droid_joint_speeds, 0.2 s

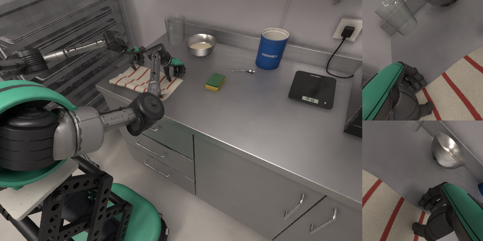R joints 58 10 -51 58 23 -65 39, 659 -69 259, -1 -1 -100, 100 -1 -1, 35, tips 15 22 124, 21 72 125, 4 72 125, -13 72 121, -28 74 109. L joints 59 26 -58 67 36 -61 38, 654 158 258, 0 0 -100, -100 0 0, 35, tips 15 -22 124, 21 -71 125, 4 -72 125, -12 -72 121, -28 -75 109. Torso joints 331. Base. Camera -8 -597 885, 53 40 -75, 54 -84 -7

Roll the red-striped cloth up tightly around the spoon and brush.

[0.02, 0.02, 0.02, 0.06, 0.01, -0.06, 0.00, 0.71, -0.002, 0.027, -0.004, -0.001, -0.021, -0.001, 0.000, -0.026, -0.001, 0.000, -0.020, 0.000, 0.000, -0.030, 0.000, 0.01, 0.00, 0.00, 0.01, 0.00, -0.01, 0.00, 0.70, -0.001, -0.020, 0.000, -0.001, 0.024, 0.002, 0.000, 0.022, -0.001, 0.000, 0.020, 0.000, 0.000, 0.025, 0.000, 0.000, 0.000, 0.000, 0.00]
